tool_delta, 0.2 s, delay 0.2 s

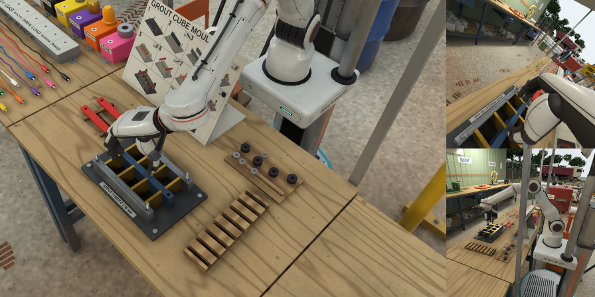R -166 891 690, -4 100 2, -90 -4 44, 84, tips 21 17 177, 33 123 178, 9 121 178, -14 57 94, -30 56 84. Base. Camera 1011, 6 77 64, 100 -7 0

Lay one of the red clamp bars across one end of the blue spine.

R454580503501502453469t500514500i500481500m500480500r500500500l500500500 B500500500
